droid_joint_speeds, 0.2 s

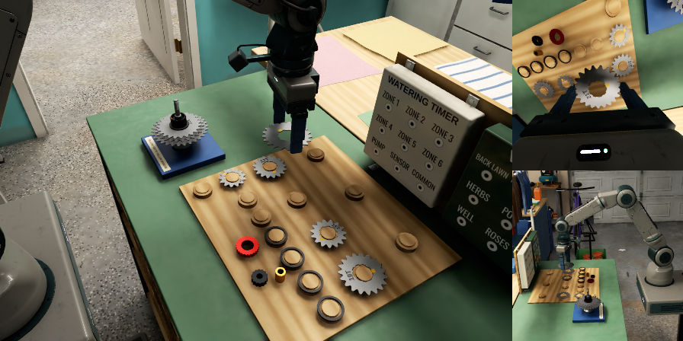R joints -11 26 -13 94 4 61 13, 580 3 1031, -1 -4 -100, 26 96 -4, 83. Torso joints 516. Base. Camera 230 -464 1461, 39 63 -67, 86 -51 1

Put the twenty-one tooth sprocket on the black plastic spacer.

[-0.23, -0.26, 0.34, 0.24, -0.29, 0.04, -0.79, 0.33, 0.000, 0.000, 0.000, 0.00]
